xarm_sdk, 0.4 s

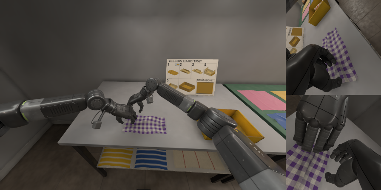R 533 67 903, -1 0 -100, 5 100 0, 38, tips 15 21 124, 21 74 126, 4 74 125, -12 74 122, -28 77 109. L 444 107 906, 20 1 -98, -8 100 0, 38, tips 15 -20 124, 21 -73 125, 4 -74 125, -13 -74 122, -27 -76 109. Base. Head 2 34. Camera 118 5 1360, 79 3 -62, 4 -100 0
right.set_servo_cartesian([533.0, 66.8, 902.8, -179.9, -0.3, 177.2])
right.set_gripper_position(337)
right.move_thumb(15.0, 20.5, 124.0)
right.move_index(21.0, 73.6, 125.6)
right.move_middle(3.9, 73.5, 125.2)
right.move_ring(-12.3, 74.4, 121.8)
right.move_little(-27.6, 76.6, 109.0)
left.set_servo_cartesian([443.5, 107.4, 906.4, -179.8, 11.4, -175.1])
left.set_gripper_position(340)
left.move_thumb(15.0, -20.0, 124.4)
left.move_index(20.8, -73.2, 125.0)
left.move_middle(3.9, -73.6, 125.2)
left.move_ring(-12.8, -74.3, 121.7)
left.move_little(-27.5, -76.1, 109.4)
base.move(0.0, 0.0, 0.0)
head.move(2.1, 34.1)

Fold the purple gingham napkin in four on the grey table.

right.set_servo_cartesian([527.3, 98.4, 892.8, -179.8, 0.1, 178.5])
right.set_gripper_position(341)
right.move_thumb(14.3, 20.1, 124.1)
right.move_index(20.9, 73.4, 125.5)
right.move_middle(4.0, 73.5, 125.1)
right.move_ring(-12.4, 74.7, 121.8)
right.move_little(-27.6, 76.9, 109.0)
left.set_servo_cartesian([443.4, 100.5, 893.2, -180.0, 11.8, -181.1])
left.move_thumb(15.5, -20.2, 123.9)
left.move_index(20.8, -73.4, 125.0)
left.move_middle(3.9, -73.9, 125.1)
left.move_ring(-12.9, -74.6, 121.7)
left.move_little(-27.6, -75.6, 109.4)
base.move(0.0, -0.1, 0.0)
head.move(1.9, 34.1)
